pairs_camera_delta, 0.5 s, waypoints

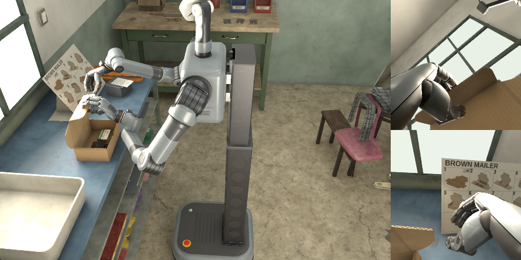R -533 -206 1849, -22 96 19, -86 -28 42, 28, tips 17 24 124, 26 69 125, 6 69 124, -15 70 121. L -496 -107 1663, -97 11 20, 21 78 59, 23, tips 17 -27 123, 25 -67 125, 6 -67 124, -14 -67 121. Base. Camera 1981, -2 -79 -61

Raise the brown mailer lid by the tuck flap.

R: position x=-1 y=+1 z=+0 grip=+1 thumb thumb_x=+0 thumb_y=+0 thumb_z=+0 index index_x=+0 index_y=+0 index_z=+0 middle middle_x=+0 middle_y=+0 middle_z=+0 ring ring_x=+0 ring_y=+0 ring_z=+0 | L: position x=+3 y=+4 z=+1 rotation rx=+0.1 ry=-0.6 rz=+0.9 grip=-3 thumb thumb_x=+0 thumb_y=+0 thumb_z=+0 index index_x=+0 index_y=+3 index_z=-1 middle middle_x=+0 middle_y=+3 middle_z=+0 ring ring_x=+0 ring_y=+1 ring_z=+0
